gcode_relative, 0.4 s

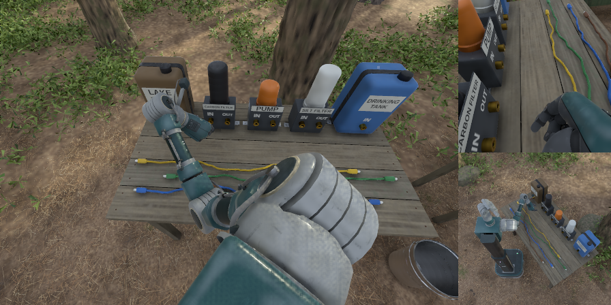R 466 -390 922, 36 -51 -78, -93 -21 -29, 19, tips 15 23 124, 15 71 125, 7 43 74, -10 40 66, -22 39 60. Base. Head -53 56. Camera 96 -59 1461, 34 -45 -83, -80 -60 0

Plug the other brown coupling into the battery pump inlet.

G91 G1 X-85.3 Y-42.7 Z2.4 A-0.2 B3.9 C-14.2 S18.6
